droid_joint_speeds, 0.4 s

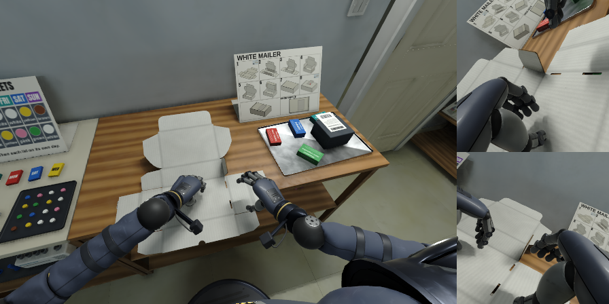R joints -11 55 -42 132 -39 -38 92, 396 -142 76, 47 36 -81, 85 8 53, 73, tips 15 3 125, 21 91 126, 4 91 125, -13 92 122, -28 94 108. L joints 26 32 -62 115 9 -53 31, 456 9 29, 24 -10 -97, -72 64 -25, 29, tips 15 -25 124, 21 -69 125, 4 -69 125, -12 -69 121, -28 -71 110. Torso joints 728. Base. Head -14 50. Camera 125 -19 635, 62 -16 -77, -24 -97 0

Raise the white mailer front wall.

[-0.35, -0.17, -0.05, 0.06, -0.66, -0.09, -0.01, 0.23, 0.000, 0.000, 0.000, 0.000, 0.000, 0.000, 0.000, 0.000, 0.000, 0.000, 0.000, 0.000, 0.000, 0.000, 0.000, 0.57, 0.15, -0.33, -0.22, 1.14, 0.24, -0.82, 0.52, 0.000, 0.019, 0.000, 0.000, -0.021, 0.000, 0.000, -0.020, 0.000, 0.000, -0.020, 0.000, 0.000, -0.019, -0.002, 0.000, 0.000, 0.000, 0.000, 0.00, 0.00]
